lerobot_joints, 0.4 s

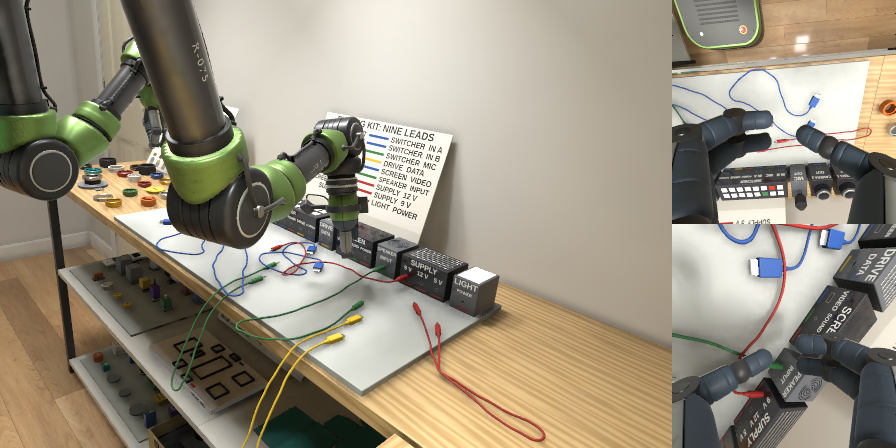R joints -21 15 88 -13 -110 -23, 588 -48 84, 46 22 -86, 61 63 48, 20, tips 0 -19 129, 12 18 130, -12 18 131. L joints 16 -3 138 -38 -109 -137, 371 370 230, 0 0 -100, 18 98 0, 20, tips 0 19 130, 12 -18 131, -12 -18 131. Torso joints 727. Base. Camera -97 -672 447, 68 66 -33, 71 -70 7
{"right_j1.pos": -20.7, "right_j2.pos": 15.3, "right_j3.pos": 88.4, "right_j4.pos": -12.9, "right_j5.pos": -110.2, "right_j6.pos": -23.0, "right_grip.pos": 16, "right_thumb_x.pos": 0.0, "right_thumb_y.pos": -19.0, "right_thumb_z.pos": 129.3, "right_index_x.pos": 11.5, "right_index_y.pos": 18.3, "right_index_z.pos": 130.3, "right_middle_x.pos": -11.5, "right_middle_y.pos": 17.9, "right_middle_z.pos": 130.7, "left_j1.pos": 16.0, "left_j2.pos": -3.3, "left_j3.pos": 137.5, "left_j4.pos": -37.7, "left_j5.pos": -109.4, "left_j6.pos": -137.1, "left_grip.pos": 16, "left_thumb_x.pos": 0.0, "left_thumb_y.pos": 19.5, "left_thumb_z.pos": 129.6, "left_index_x.pos": 11.5, "left_index_y.pos": -18.1, "left_index_z.pos": 130.6, "left_middle_x.pos": -11.5, "left_middle_y.pos": -18.1, "left_middle_z.pos": 130.6, "t1.pos": 726.9, "forward.pos": 0.0, "left.pos": 0.0, "turn_left.pos": 0.0}

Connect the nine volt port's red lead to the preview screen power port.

{"right_j1.pos": -23.2, "right_j2.pos": 16.6, "right_j3.pos": 86.8, "right_j4.pos": 6.9, "right_j5.pos": -110.1, "right_j6.pos": 14.9, "right_grip.pos": 16, "right_thumb_x.pos": 0.0, "right_thumb_y.pos": -19.6, "right_thumb_z.pos": 129.1, "right_index_x.pos": 11.5, "right_index_y.pos": 18.0, "right_index_z.pos": 130.2, "right_middle_x.pos": -11.5, "right_middle_y.pos": 17.3, "right_middle_z.pos": 130.7, "left_j1.pos": 16.0, "left_j2.pos": -3.3, "left_j3.pos": 137.5, "left_j4.pos": -37.7, "left_j5.pos": -109.4, "left_j6.pos": -137.1, "left_grip.pos": 16, "left_thumb_x.pos": 0.0, "left_thumb_y.pos": 19.6, "left_thumb_z.pos": 129.1, "left_index_x.pos": 11.5, "left_index_y.pos": -18.2, "left_index_z.pos": 130.1, "left_middle_x.pos": -11.5, "left_middle_y.pos": -18.2, "left_middle_z.pos": 130.1, "t1.pos": 726.9, "forward.pos": -0.1, "left.pos": 0.0, "turn_left.pos": 0.0}
